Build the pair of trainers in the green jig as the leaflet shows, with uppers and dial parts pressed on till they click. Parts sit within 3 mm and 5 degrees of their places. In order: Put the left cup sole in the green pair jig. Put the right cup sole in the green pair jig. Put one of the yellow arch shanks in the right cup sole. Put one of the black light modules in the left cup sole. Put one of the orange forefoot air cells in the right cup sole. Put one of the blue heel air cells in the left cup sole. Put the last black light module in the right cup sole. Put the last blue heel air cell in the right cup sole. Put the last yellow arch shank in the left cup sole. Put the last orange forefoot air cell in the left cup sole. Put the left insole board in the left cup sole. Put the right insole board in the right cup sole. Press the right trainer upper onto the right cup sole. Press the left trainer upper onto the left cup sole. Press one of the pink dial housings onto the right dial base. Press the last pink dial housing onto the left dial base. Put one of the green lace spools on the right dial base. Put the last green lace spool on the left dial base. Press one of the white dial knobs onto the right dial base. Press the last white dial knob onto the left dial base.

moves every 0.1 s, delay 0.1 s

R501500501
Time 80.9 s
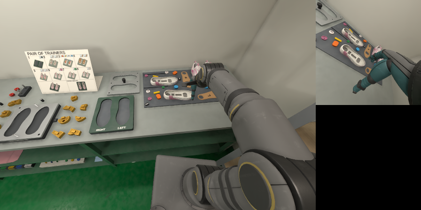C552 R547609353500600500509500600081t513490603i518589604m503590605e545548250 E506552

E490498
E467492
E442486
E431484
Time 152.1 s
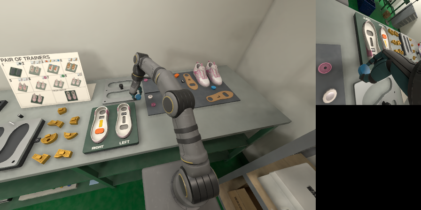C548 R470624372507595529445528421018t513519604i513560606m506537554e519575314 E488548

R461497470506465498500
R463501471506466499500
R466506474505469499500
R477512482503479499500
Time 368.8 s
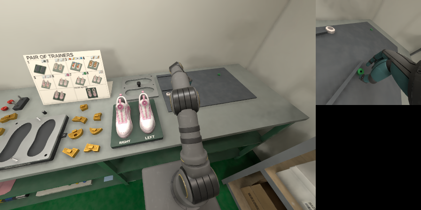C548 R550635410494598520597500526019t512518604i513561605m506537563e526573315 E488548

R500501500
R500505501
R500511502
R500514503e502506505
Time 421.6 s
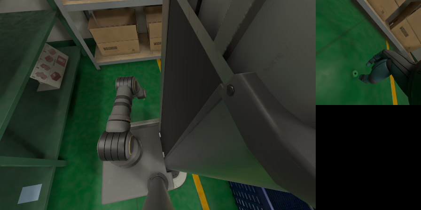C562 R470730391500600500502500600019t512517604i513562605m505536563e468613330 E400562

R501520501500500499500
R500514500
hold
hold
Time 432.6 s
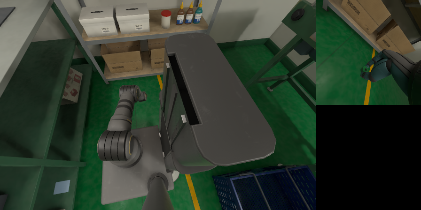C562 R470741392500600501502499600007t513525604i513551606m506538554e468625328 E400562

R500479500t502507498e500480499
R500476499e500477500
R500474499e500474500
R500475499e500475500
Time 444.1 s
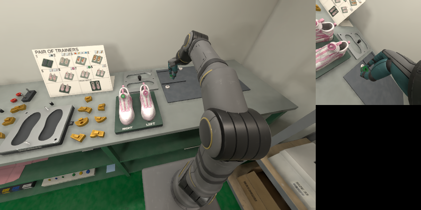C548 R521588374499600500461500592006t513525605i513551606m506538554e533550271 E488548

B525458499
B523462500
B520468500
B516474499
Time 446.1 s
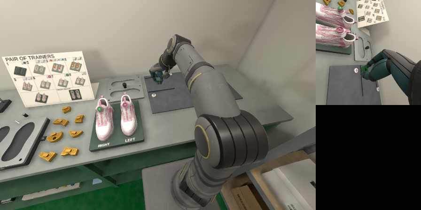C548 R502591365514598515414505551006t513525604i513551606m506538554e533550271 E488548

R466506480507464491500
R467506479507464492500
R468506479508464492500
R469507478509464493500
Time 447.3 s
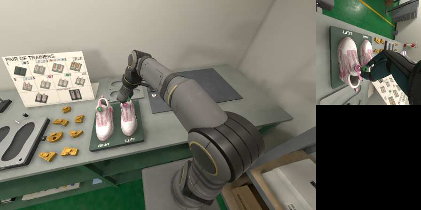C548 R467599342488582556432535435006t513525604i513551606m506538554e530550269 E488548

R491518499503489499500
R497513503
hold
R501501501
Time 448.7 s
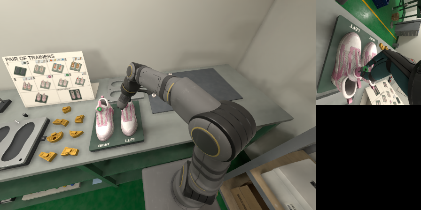C548 R462609344476578558444537426006t513525604i513551606m506538554e532550276 E488548

R499507505
R500504503
hold
hold
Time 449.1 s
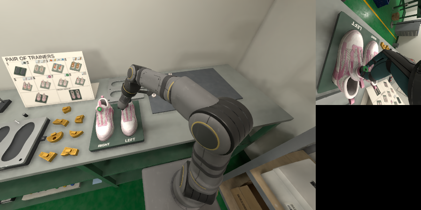C548 R462612346475578558444537426006t513525604i513551606m506538554e533551279 E488548

Rt500505499i501495499
Rt500502500i500498500
Rt500499500i500501500
Rt500498500
Rt500498500i500501500
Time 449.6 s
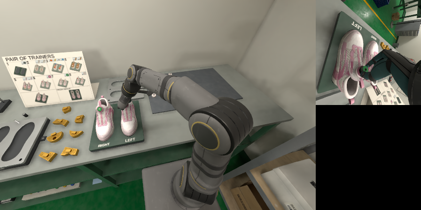C548 R462612346475578558444537426008t513525605i513552606m506538554e533551279 E488548

Rt500497500i500502500
Rt500494500i499507499m500500501
Rt500492500i500507499m500498503
Rt500495500i500505499m500500503
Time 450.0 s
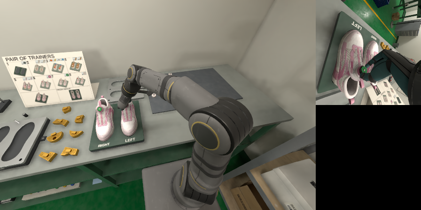C548 R462612346475578558444538426014t513520605i513556606m506538554e533551278 E488548

Rt500499500m500499506
Rt500502500m500500505
Rm500500505
hold
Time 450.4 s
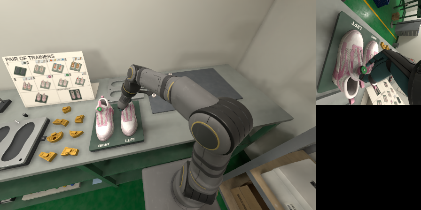C548 R462612346475578558444537426017t513518605i513560605m506536560e533551279 E488548

hold
R501497499
R502492496
R502479494
R503467494499501500500t500498500i500502500
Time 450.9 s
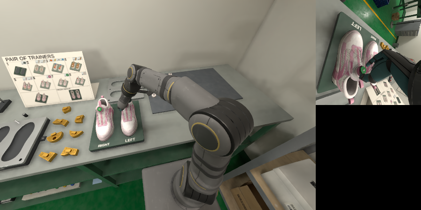C548 R462610345475578558444537426017t513519605i513560605m506537562e532551276 E488548

R506462504495506500500
R510467516491512501500t500497500i500503500
R514487535486520502500e514508540
R518508548482526502500t500497500i500502500e516515554
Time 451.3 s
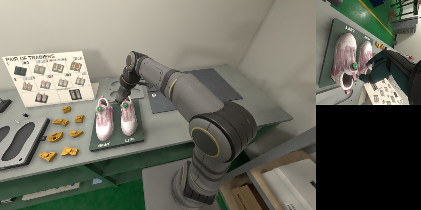C548 R465598347480581555437532429020t513517605i513562605m506537562e534551280 E488548

R523522557480529503500t500497500i500502500e515521558
R527527559479529503500i500502500e510525554
R532528558479529503500
R536529557479529502500
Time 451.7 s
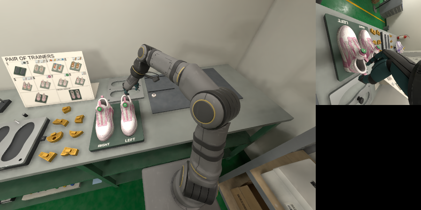C548 R472604364492592539417516446024t513514605i513564605m506537562e537557296 E488548

R540528555480529502500
R543528553481528502500
R543529548483526502500
R539532541485523501500
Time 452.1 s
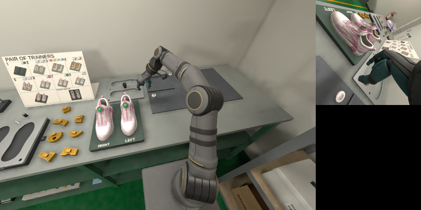C548 R488616385500599512402503480024t513514605i513565605m506537562e540573316 E488548

R528535528490516500500
R516537516494509500500
R507532506
R502524502
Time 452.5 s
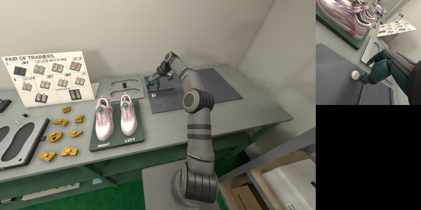C548 R497629394501600499400501499024t513514605i513565605m506537562e541582322 E488548

R500513500
R500505500
hold
hold
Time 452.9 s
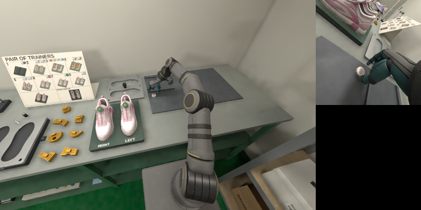C548 R497634394501600499400501499024t513514605i513565605m506537562e541582322 E488548

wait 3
R500499499
hold
hold
R500499500
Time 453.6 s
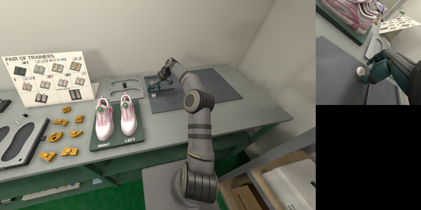C548 R497633394501600500400501499024t513514605i513565605m506537562e541582322 E488548

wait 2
R499507500
R499513501500500501500
R499517501
R500515501
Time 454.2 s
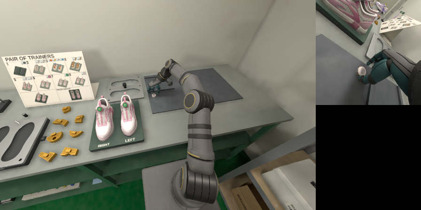C548 R497636394500600500400500499024t513514605i513565605m506537562e541583322 E488548

R500510500
hold
hold
Rt500504500i500498500
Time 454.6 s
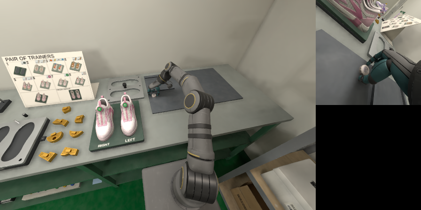C548 R496640395500600500400500499024t513514605i513565605m506537562e542584323 E488548

Rt500506500i500496500
Ri500496500
Rt500505500i500495500
Rt500504500i500496500
Rt500504500i500496500
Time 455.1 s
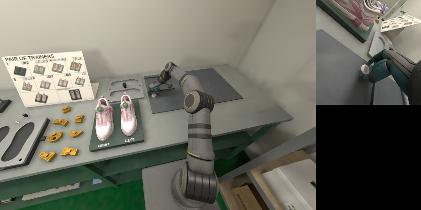C548 R496640395500600500400500499016t513520605i513560605m506537562e542584323 E488548

Rt500502500i500498500
Rt500506499i500494499m500500498
Rt500508498i501492498m500500497
hold
Rt500509498i501491498m500500497
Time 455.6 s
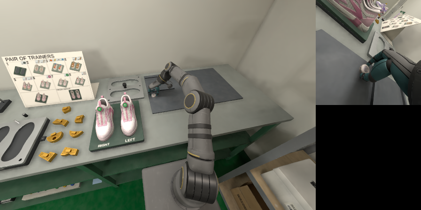C548 R496640395500600500400500499014t513521605i513559605m506537561e542584323 E488548

Rt501509498
Rm500500497
hold
hold
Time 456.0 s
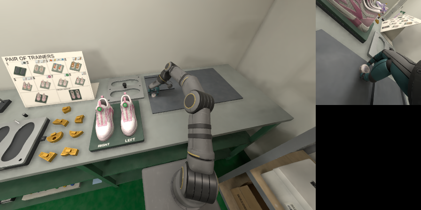C548 R496640395500600500400500499013t513522605i513558605m506537558e542584323 E488548

R500497500m500500497
R500492500
R500480499
R501467499m500501498
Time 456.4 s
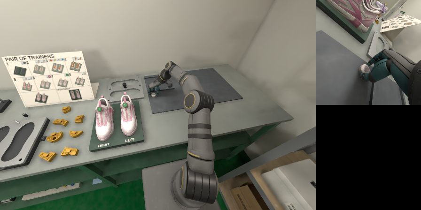C548 R496637394500600500400500499013t513522605i512558605m506537554e542583322 E488548

R501456499
R499451498
R495450496501499500500
R487451493503498500500
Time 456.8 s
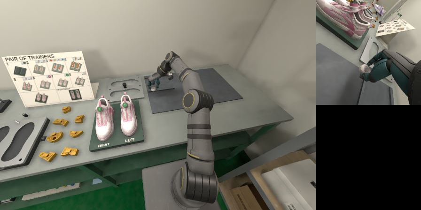C548 R496623394500600500400500499014t513522605i512558605m506538553e540581321 E488548

R471459486506496500500
R454470478508495501500
R442480471510493501500
R439485468512492501500
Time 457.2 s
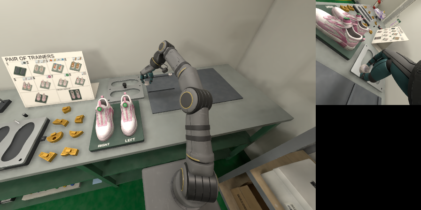C548 R484609389499600508400500494014t513522605i512558605m506538553e536575318 E488548

R440487464513491501500
R442487461513491501500
R444487456513491500500
R447487453514491500500
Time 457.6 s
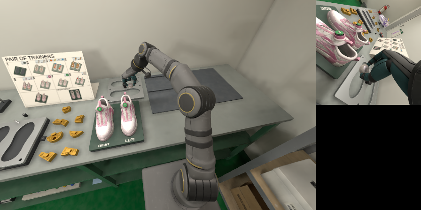C548 R463604376497597523401501483014t513522605i512558605m506538553e532565308 E488548

R452486449514491500500
R456485446515490499500
R461485442515490498500
R465485439516489498500
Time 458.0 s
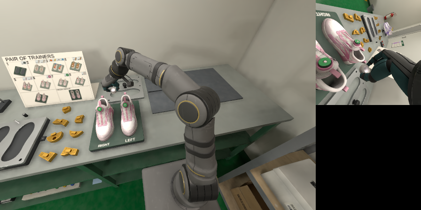C548 R445599358494591540404506472014t513522605i512558605m506538553e528558296 E488548

R471487437515489498500
R477492440515489498500
R485508457511492498500
R491522477507495499500
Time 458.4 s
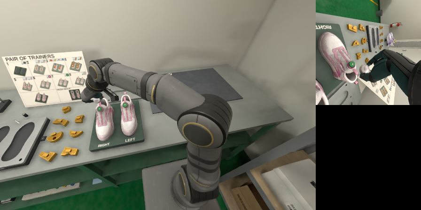C548 R434596335490581557409516461014t513522605i512558605m506538553e528551279 E488548

R496528494
R498523501
R500513502
hold
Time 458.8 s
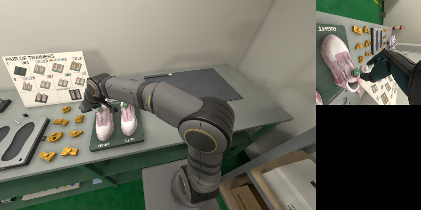C548 R433604334489580559410517460014t513522605i512558605m506538553e527552279 E488548

R501501501
hold
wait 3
R502499501
hold
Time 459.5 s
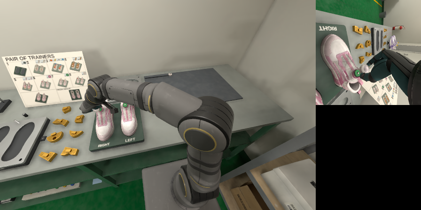C548 R433605334489580559410517460014t513522605i512558605m506538553e527552279 E488548

hold
R501500501
Rt499509498
hold
R500500501
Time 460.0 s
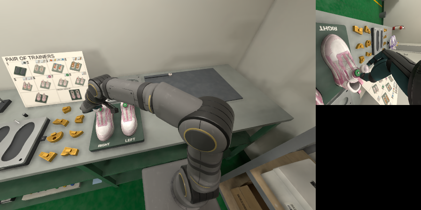C548 R433605334489580559410517460014t513522605i512558605m506538553e527552279 E488548

R500503504
R500507507
R500509509
R500510509t502509498
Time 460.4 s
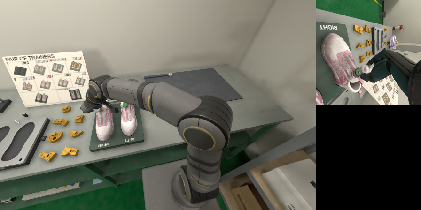C548 R433606335489580559410517460014t511522604i512558605m506538553e527552280 E488548

R500509509501500499500
R500509508
R499507507
R500506505
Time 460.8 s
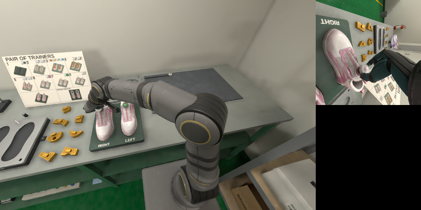C548 R433609338490580559410518460014t512522604i512558605m506538553e526553283 E488548

R500503503
hold
hold
hold
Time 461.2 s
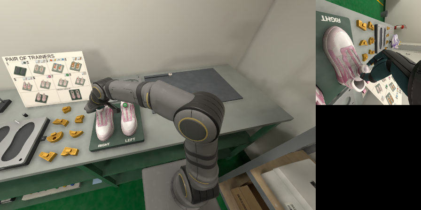C548 R432611339490580559410518460014t512522604i512558605m506538553e526553285 E488548

Rt501504499i501496499
Rt499500500i500499500
Rt500499500i500501500
Rt500498500i500502500
Rt500498500i500502500
Rt500497500i500503500
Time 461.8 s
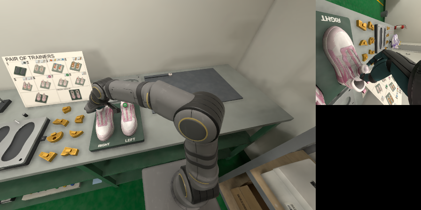C548 R432611339490580559410518460016t512520605i512560605m506538553e526553285 E488548

Rt500496500m500500501
Rm500499505
Rt501498500m500498506
Rm500499506
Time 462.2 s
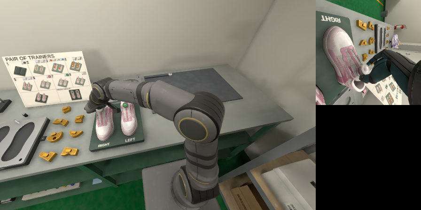C548 R432611339490580559410518460021t512517605i512563605m506537554e526553285 E488548

R501498500m499500505
R501496498499500501500
R501493496499499502500m500500502
R502493495m500500501
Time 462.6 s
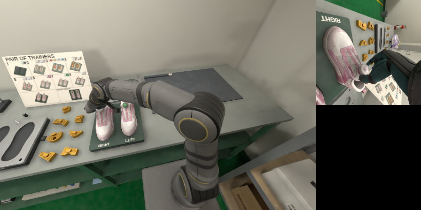C548 R432611339490580559410518460021t513516605i512563605m505536561e526553285 E488548

R502494495500499501500m500500501
hold
hold
hold
